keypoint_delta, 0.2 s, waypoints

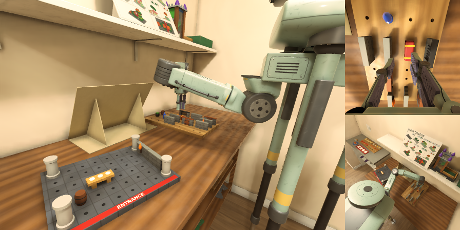R 63 246 1022, 0 100 0, 56 0 83, 36. Base. Camera 355, 2 28 96, 100 -6 0

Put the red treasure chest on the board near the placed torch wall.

R504506516497500504500500502 B500500500
